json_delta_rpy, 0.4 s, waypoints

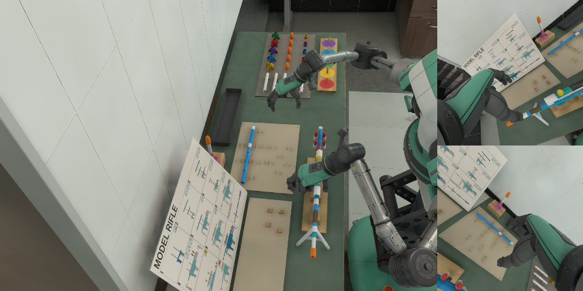R 532 -225 1059, 0 0 -100, 100 5 0, 81, tips 15 -2 124, 23 92 126, 6 96 125, -10 40 66, -21 39 60. L 462 178 1090, 0 0 -100, -99 11 0, 80, tips 15 2 124, 24 -92 126, 6 -95 125, -10 -40 66, -21 -39 60. Base. Camera 540 981 2188, 15 -66 -74, -99 -9 -12

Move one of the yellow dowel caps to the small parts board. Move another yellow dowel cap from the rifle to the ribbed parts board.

{"right": {"position": {"x": -36.5, "y": 66.9, "z": 0.0}, "rotation": {"roll": -0.1, "pitch": -0.1, "yaw": 12.1}, "grip": 0.46, "thumb": {"thumb_x": 0.1, "thumb_y": 20.7, "thumb_z": 0.0}, "index": {"index_x": 0.5, "index_y": -17.1, "index_z": 0.1}, "middle": {"middle_x": 0.0, "middle_y": -19.3, "middle_z": 0.0}, "ring": {"ring_x": 0.0, "ring_y": 0.1, "ring_z": -0.2}, "little": {"little_x": 0.2, "little_y": 0.0, "little_z": -0.1}}, "left": {"position": {"x": -12.1, "y": -31.3, "z": -10.0}, "rotation": {"roll": -0.1, "pitch": -0.1, "yaw": -15.0}, "grip": 0.46, "thumb": {"thumb_x": 0.0, "thumb_y": -20.7, "thumb_z": 0.0}, "index": {"index_x": 0.1, "index_y": 17.2, "index_z": 0.1}, "middle": {"middle_x": 0.0, "middle_y": 19.3, "middle_z": 0.0}, "ring": {"ring_x": 0.0, "ring_y": -0.1, "ring_z": -0.2}, "little": {"little_x": 0.2, "little_y": 0.0, "little_z": -0.1}}, "base": {"forward": -0.1, "left": 0.2, "turn_left": 0.0}}
